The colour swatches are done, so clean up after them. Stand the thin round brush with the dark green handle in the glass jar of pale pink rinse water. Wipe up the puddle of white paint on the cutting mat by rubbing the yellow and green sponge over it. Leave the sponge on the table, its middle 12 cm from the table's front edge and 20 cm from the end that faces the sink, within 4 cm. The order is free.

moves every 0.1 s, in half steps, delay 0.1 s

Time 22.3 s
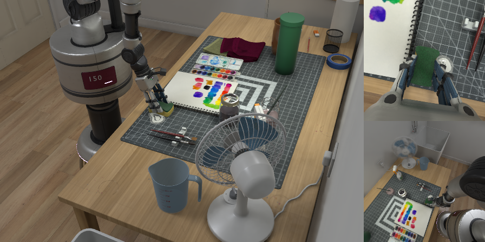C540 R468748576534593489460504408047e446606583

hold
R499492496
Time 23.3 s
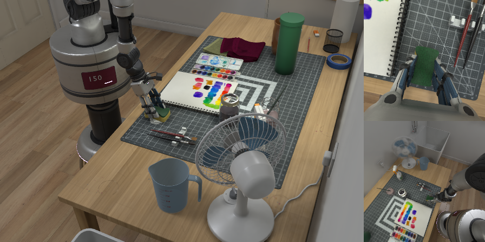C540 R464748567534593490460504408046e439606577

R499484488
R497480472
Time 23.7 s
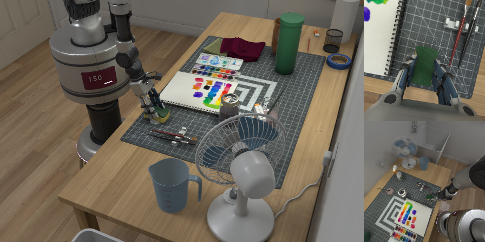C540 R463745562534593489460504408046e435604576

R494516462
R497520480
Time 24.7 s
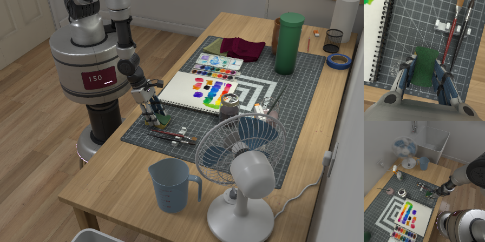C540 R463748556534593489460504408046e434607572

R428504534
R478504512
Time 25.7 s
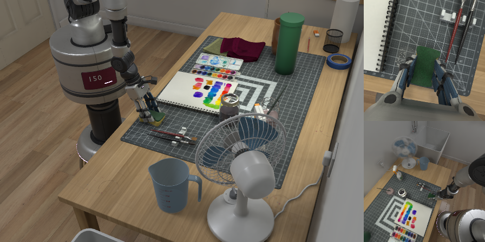C540 R457748563535593489460504408046e434606572

R555504506
R592504490
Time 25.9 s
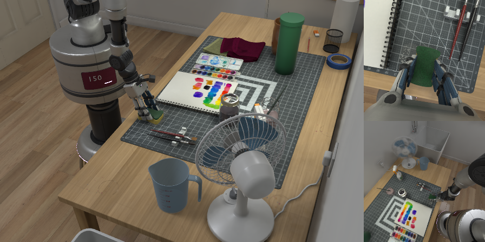C540 R461749564534593489460504409046e437607574

R594502489
R535502514
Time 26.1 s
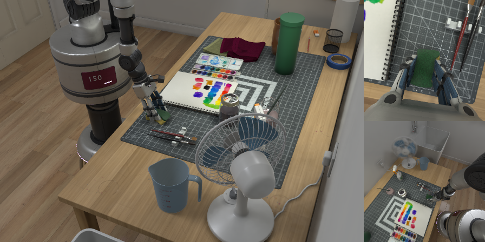C540 R470749563533594489460504409047e441607578

R472502541
R433504559
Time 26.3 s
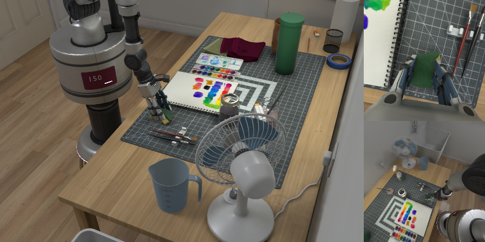C540 R468748567534594489460504409046e442606579

R436504556
R492504533
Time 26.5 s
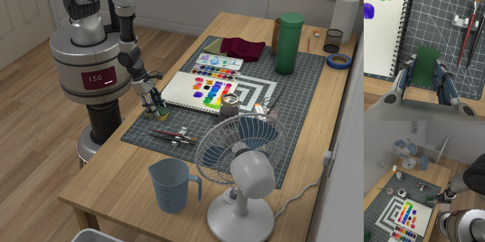C540 R461748572535593488460504409046e441607578

R561504502
R604502485
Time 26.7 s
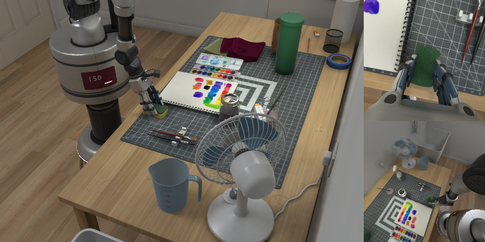C540 R465749573534593489460504409047e444607580

R605502482
R534502503
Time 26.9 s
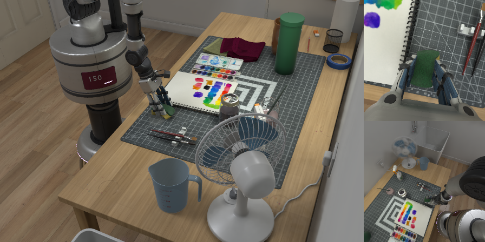C540 R476748571533594489460504409047e447607584

R458504528
R414504542
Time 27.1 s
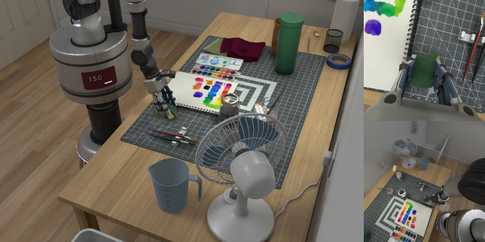C540 R473748573534594489460504409047e447606584

R413504540
R478504512
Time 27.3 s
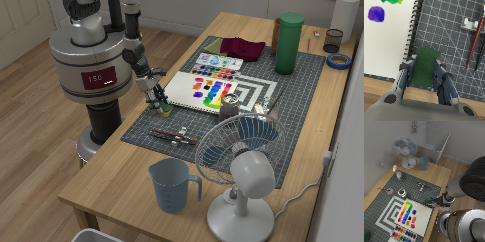C540 R464748577535593489460504409046e445607582

R549504481
R593504461
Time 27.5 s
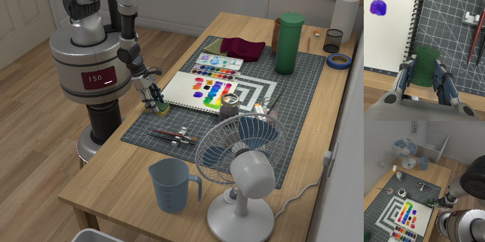C540 R467749576534593489460504409047e446607582

R596502458
R532502487
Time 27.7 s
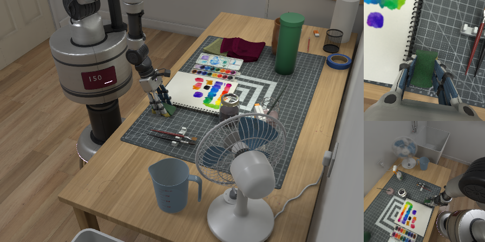C540 R476749572533594490460504409047e448607585

R458502520
R415506537
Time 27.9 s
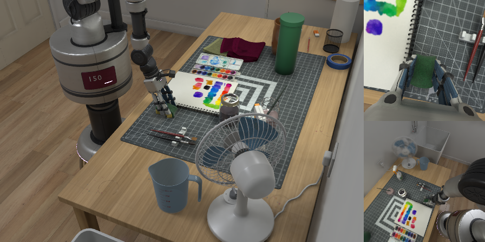C540 R473748574534594490460504408046e447606584

R413506538
R463504518
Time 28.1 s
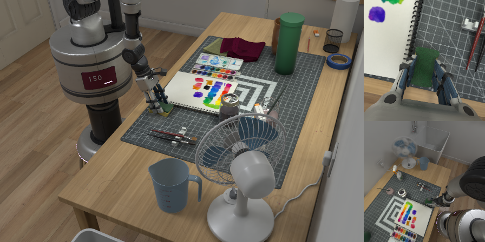C540 R464748577535593489460504408046e445607581

R519504495
R554504477
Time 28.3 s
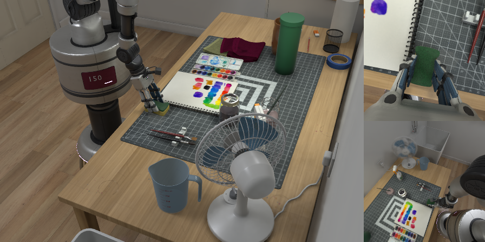C540 R464749577534593489460504409047e445607582

R565502470
R546502479
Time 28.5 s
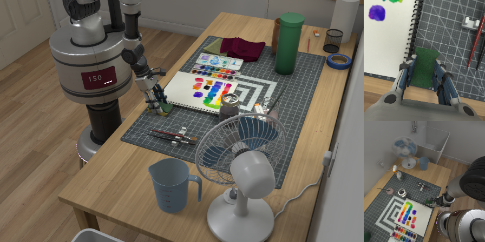C540 R470749575534594490460504409046e446607583

hold
hold
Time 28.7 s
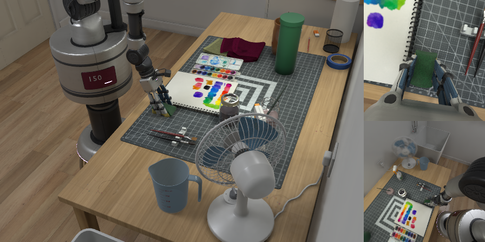C540 R472748574534594490460504408046e447606584

hold
R506494498
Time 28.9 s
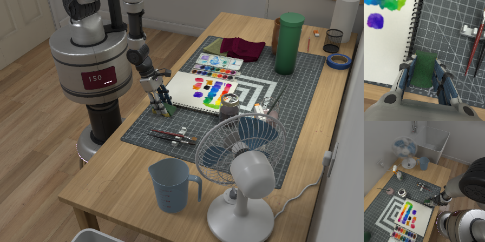C540 R472748574534594490460504408046e447606584

R505484495
R498470484501504498500
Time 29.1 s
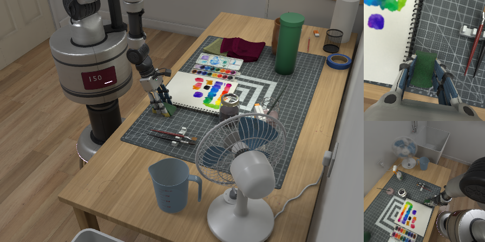C540 R472747574534594490460504408046e446605585

R487460468503512495500
R470458442506520492500
